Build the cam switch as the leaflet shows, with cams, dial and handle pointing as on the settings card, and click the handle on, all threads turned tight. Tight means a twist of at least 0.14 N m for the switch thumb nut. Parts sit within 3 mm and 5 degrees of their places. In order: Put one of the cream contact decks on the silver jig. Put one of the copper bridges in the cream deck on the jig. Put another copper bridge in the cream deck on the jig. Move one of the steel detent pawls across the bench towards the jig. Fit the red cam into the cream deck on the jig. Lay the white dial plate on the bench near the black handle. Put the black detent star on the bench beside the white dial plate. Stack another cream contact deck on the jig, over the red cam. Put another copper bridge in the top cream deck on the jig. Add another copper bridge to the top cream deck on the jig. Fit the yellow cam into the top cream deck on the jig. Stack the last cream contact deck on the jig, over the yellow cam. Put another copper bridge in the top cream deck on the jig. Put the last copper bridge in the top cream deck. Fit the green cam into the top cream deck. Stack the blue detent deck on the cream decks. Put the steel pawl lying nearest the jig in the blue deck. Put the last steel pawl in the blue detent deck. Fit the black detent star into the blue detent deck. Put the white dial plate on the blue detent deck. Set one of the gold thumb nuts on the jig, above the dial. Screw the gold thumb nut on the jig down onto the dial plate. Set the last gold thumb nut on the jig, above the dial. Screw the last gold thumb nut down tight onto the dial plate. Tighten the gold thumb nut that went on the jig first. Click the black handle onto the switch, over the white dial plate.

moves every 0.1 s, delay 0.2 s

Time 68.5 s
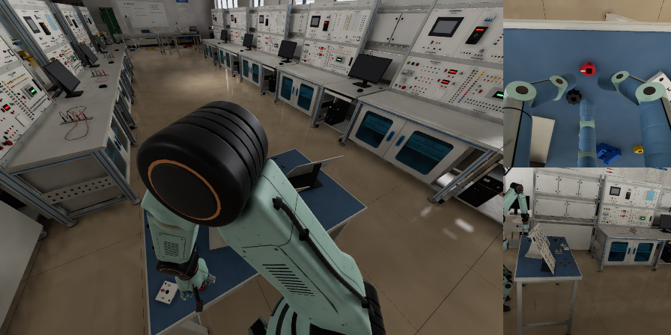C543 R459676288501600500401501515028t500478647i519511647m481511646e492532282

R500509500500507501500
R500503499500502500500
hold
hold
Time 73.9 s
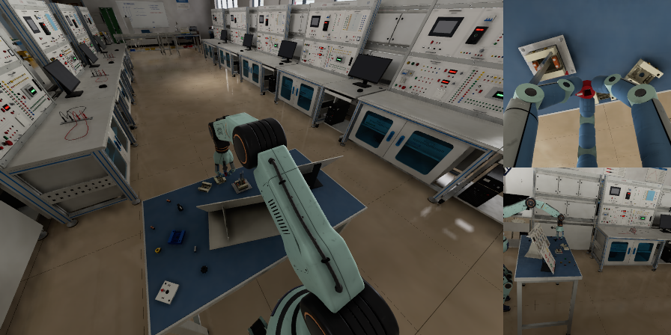C543 R480655406500600500405500530013t500486646i512507646m487508646e510559332

R525511511
R511507505
hold
hold
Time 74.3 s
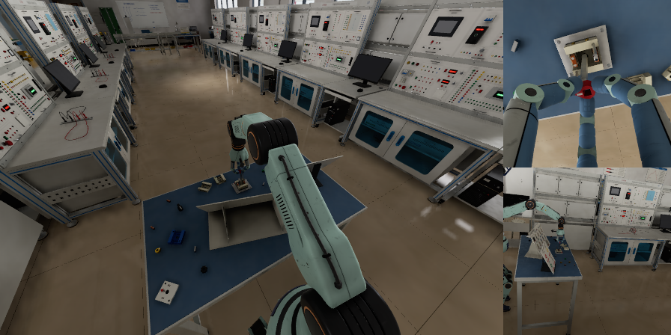C543 R489658411500600500405500530013t500486646i512507646m487508646e516561335

hold
R500501500500501500500i491496496m507495497
R501502499499501500500
R501503499498501501500
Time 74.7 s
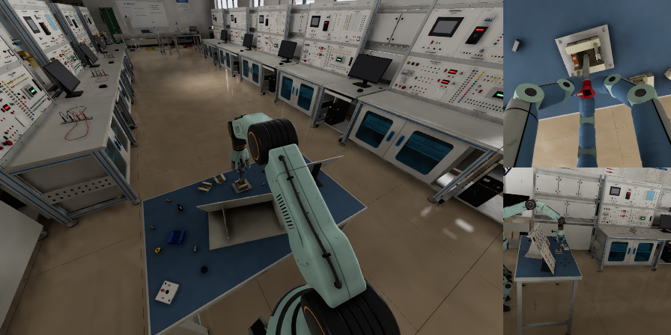C543 R489658411500600500405500530013t500486646i512507646m487508646e516561335

R501504499
R500504500500500500500
R500504500
R500504500
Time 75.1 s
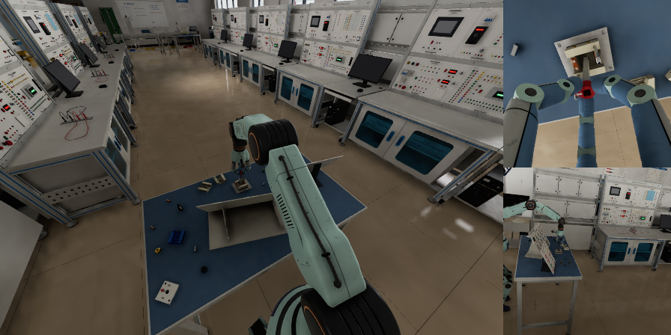C543 R489660410499600498405500531013t500486646i512507646m486507646e516562336

R500504500
R500503500
hold
Ri493495496m509496496
